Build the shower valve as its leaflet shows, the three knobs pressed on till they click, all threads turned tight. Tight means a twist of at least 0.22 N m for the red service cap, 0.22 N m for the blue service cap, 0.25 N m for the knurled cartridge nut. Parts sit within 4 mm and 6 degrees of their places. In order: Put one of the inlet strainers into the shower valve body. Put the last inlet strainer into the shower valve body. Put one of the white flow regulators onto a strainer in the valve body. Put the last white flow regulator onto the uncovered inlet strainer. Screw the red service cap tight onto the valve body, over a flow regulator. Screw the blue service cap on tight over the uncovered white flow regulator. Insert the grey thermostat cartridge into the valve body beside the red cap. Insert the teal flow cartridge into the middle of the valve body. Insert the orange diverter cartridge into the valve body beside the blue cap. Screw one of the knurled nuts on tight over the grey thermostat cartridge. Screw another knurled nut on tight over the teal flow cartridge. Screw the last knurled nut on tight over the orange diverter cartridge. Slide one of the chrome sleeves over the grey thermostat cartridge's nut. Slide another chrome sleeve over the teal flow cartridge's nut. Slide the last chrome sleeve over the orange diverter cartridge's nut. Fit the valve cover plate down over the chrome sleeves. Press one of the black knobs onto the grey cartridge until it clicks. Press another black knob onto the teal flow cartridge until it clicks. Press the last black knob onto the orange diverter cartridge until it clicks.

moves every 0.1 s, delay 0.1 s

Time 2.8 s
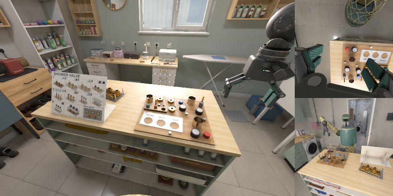C535 R589558335500600501410499543112e644486228 E526535

hold
R500499500
R500495500e500495500
R499489500e500489500
R499484500e500483500
R499480500e500480500
R500476500e499478499
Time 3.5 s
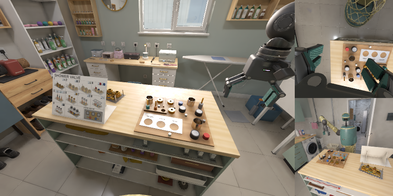C535 R589558335500600501410499543112e644486228 E526535

R500475500e499478499
R499475500e499478499
R499477500e500479500
R499479500e500479500
R500481500e500480500
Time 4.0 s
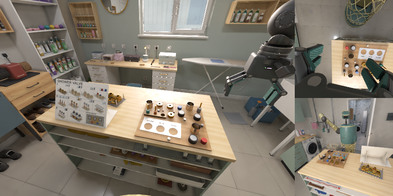C535 R589556335500600501410499543112e644486228 E526535

R500480500e500480500
R500480500e500480500
R499480500e500480501
R499480500e500480500
R499480500e500480500
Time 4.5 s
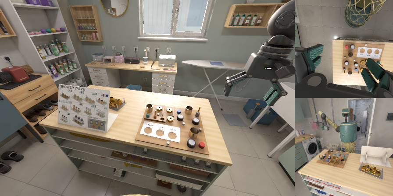C535 R589556335500600501410499543112e644486228 E526535

R500479500e500480500
R500480500e500480500
R499480500e500480500
R499480500e500480501
R499479500e500479500
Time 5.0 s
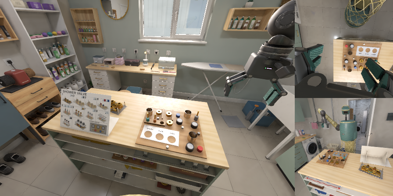C535 R589556335500600501410499543112e644486227 E526535

R500480500e500479500
R500480500e500479500
R500479500e500479501
R499480500e501479501
R499484500e501480502
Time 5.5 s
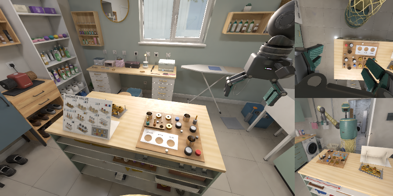C535 R589557335500600501410499543112e644486228 E526535

R499489500e501485501
R500494500
hold
hold
hold
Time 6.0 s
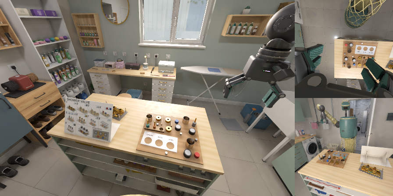C535 R589558335500600501410499543112e644486228 E526535

hold
E497501
E479507
E449518
E414531
E388541
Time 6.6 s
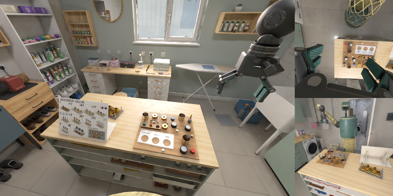C536 R581557341500600501407499536112e644486239 E522537

R499500500 E378544
E386541
E412531
hold
hold
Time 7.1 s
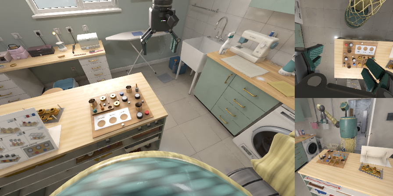C548 R505553368499600501402499479112e614481318 E489549

hold
hold
hold
hold
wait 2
B500500504
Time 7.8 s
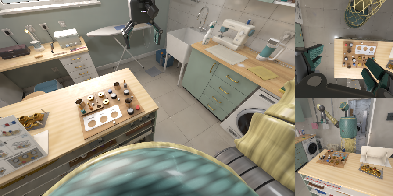C550 R494553368499600501404499471112e607481327 E484550

B500500511
B500500518
B500500524
R498500500 B500500531
B500500537
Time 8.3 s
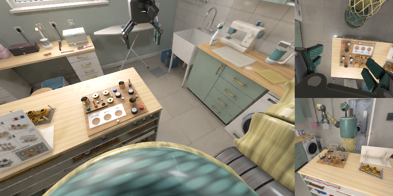C550 R494553368499600501404499471112e608481326 E484550

R498500500 B500500543
B500500549
B500500555
B500500560
B500500565
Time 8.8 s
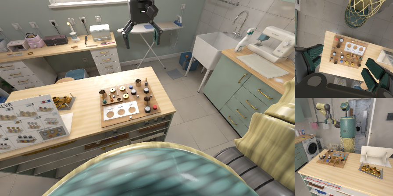C550 R493553368499600501404499471112e609481325 E484550

R499499499 B500500569
B500500572
B500500576
R498500500 B500500579
B500500582
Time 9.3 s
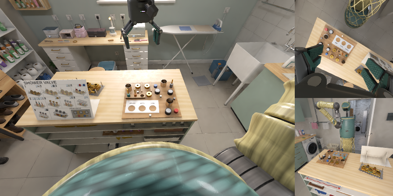C550 R493552368499600500404499471112e609481324 E484550

B500500584
B500500585
B500500586
B500500586
B500500586
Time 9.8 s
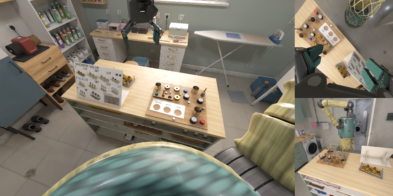C550 R493552368499600500404499471112e609481324 E484550

B500500585
B500500584
B500500582
B500500579
B500500576
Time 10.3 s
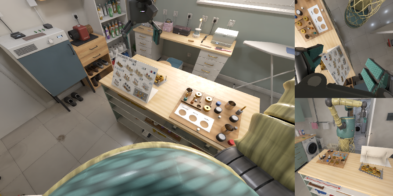C550 R493552368499600500404500471112e609480324 E484550

B500500573
R500500499 B500500569
B500500565
B500500560
B500500555
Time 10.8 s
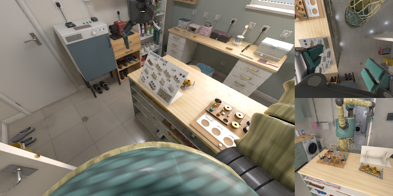C550 R493553368499600500404500471112e609480325 E484550

R501499499 B500500550
B500500544
B500500538
B500500531
R500500500 B500500524
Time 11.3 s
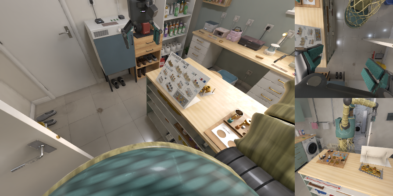C550 R493552368499600501404500471112e608481326 E484550

R501500500 B500500518
B500500511
R501500499
hold
hold
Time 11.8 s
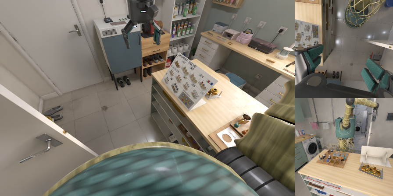C550 R494553368499600501404500471112e607481327 E484550

hold
hold
B502500500
B508500499
B517500498
B526500497
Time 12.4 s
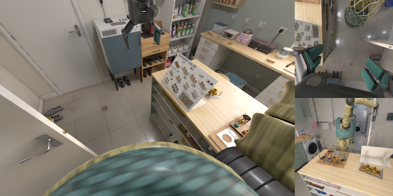C550 R494552368499600501404499471112e607481328 E484550

B534500496
B542500495
B549500494
B555500494
B561500493
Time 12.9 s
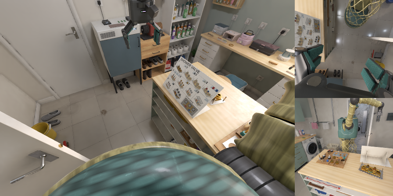C550 R494552368499600501404499471112e607481327 E484550

B564499492
B566499492
B568500494
B568500494
B566499492
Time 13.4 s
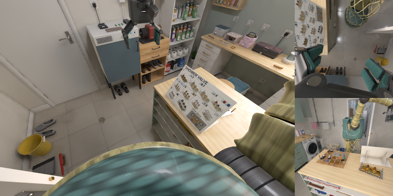C550 R494552368499600501404499471112e607481327 E484550

B563499492
B559500494
B554500495
B548500494
B540500495
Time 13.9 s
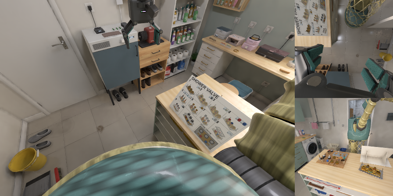C550 R494553368499600500404499471112e607481327 E484550

B532500497
B524500497
B515500498
hold
B501500496
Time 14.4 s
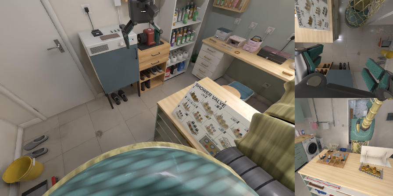C550 R494553368499600500404499471112e607481326 E484550

B500500489
B499500481
B499500473
R501500500 B500500465
B500500458
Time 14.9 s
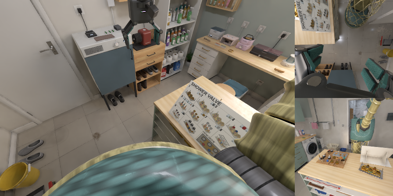C550 R494553368499600500404500471112e607481327 E484550

R501499499 B499500451
B499500445
B500500439
B500500434
R500500500 B500500429
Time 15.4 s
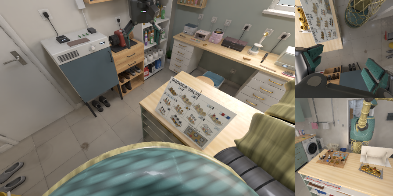C550 R494552368499600501404499471112e607481327 E484550

B500500425
B500500422
R500500499 B500500419
R500500499 B500500417
B500500415
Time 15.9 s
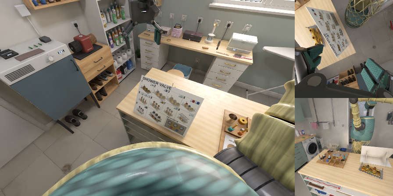C550 R494553368499600500404499471112e607481327 E484550

B500500416
B500500416
B500500416
B500500417
B500500421
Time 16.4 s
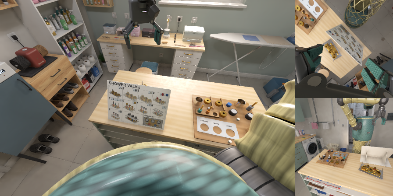C550 R494553368499600500404499471112e607481327 E484550

B500500424
B500500428
B500500432
B500500437
B500500443
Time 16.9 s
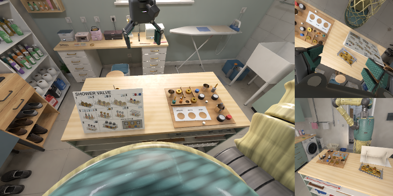C550 R494553368499600500404499471112e607481327 E484550

B500500449
R498500500 B500500456
B500500462
B500500470
B500500478
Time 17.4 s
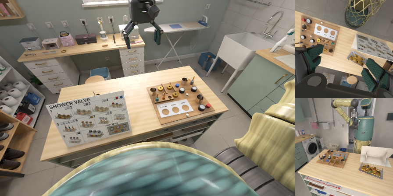C550 R494553368499600500404499471112e607481327 E484550

R498500500 B500500485
R497500500
hold
hold
hold
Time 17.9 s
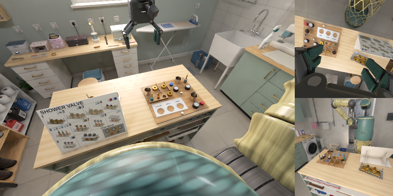C550 R494553368499600501404499471112e607481327 E484550

R500499499
hold
hold
hold
hold
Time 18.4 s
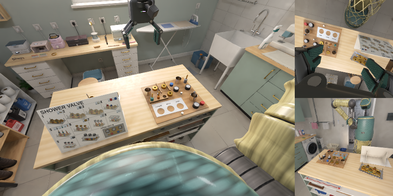C550 R494552368499600501404499471112e607481327 E484550

hold
R507502503
R516505507500500500460
R527513512500501500460
R536522515500501500460e528520501
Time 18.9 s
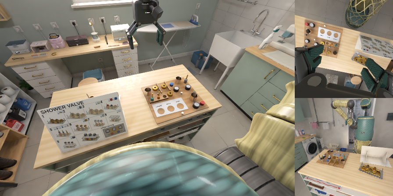C550 R498554370499600501404499471104e610482326 E484550

R543531519500501500460e534527502
R547536521500501500464e536530501
R549538522e536531499
R549538521500501499500e534532498
R548538521e533533497
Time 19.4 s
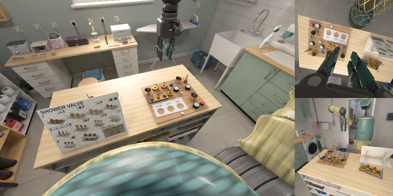C550 R522572382499600500404499473034e627496327 E484550

R548538522500501499500e531533496
R549538522500502500500e530533494
R549539522e529533493
R549538522501501499500e526532493
R548538522501501499500e524532493
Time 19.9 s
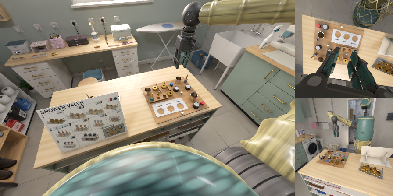C550 R548593394499600499403499475034e644514325 E484550

R548538522e521531493
R548538522500501499500e519529493
R549538522e518530493
R549538522501502499500
R548539521
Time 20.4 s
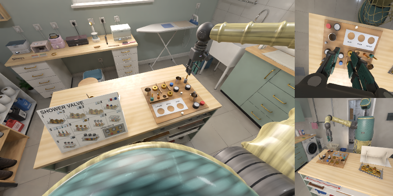C550 R575614406499600499403499477034e656531321 E484550

R545541521501501499500
R541545519e506521501
R535548517501501499500e504520503
R526548512
R518545508
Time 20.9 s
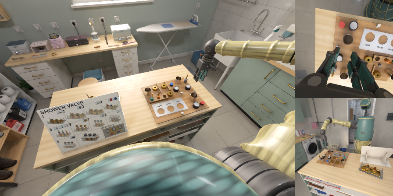C550 R597638417499600499402499479034e660543320 E484550

R510539505
R504533502
R500523501e497506507
R498514500e499506504
R498506500
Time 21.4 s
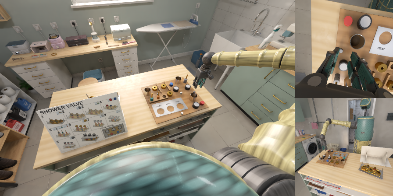C550 R600657418500600500402500479034e657547325 E484550

hold
hold
hold
hold
R502512502
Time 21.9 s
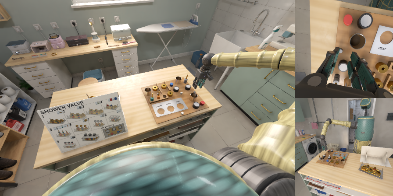C550 R601658419500600500402500479034e658548326 E484550

R503525504
R504535505
R505537506e490509516
R504531504e492510513
R502522501e495507508
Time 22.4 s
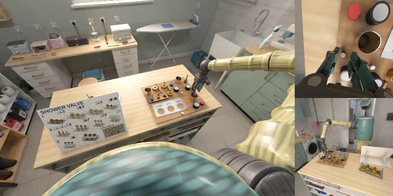C550 R603673421500600500402500479034e653550332 E484550

R500511500e498505504
Re500500500
hold
R499498499500500500476
hold
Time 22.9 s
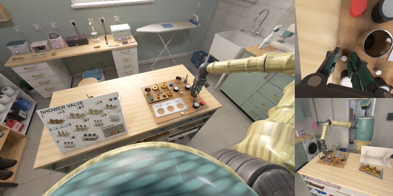C550 R603677422500600500402500479034e652551335 E484550

hold
hold
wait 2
R499500500500500500496
R499498500
R498489500
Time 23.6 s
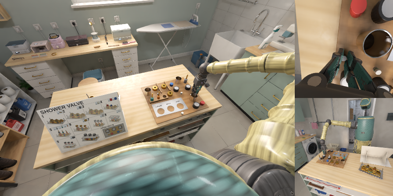C550 R603677422500600500402500479013e652551335 E484550

R496478499
R487468499e503491494
R474464500e498488499
R457469501e486481511
R442477501e476478521
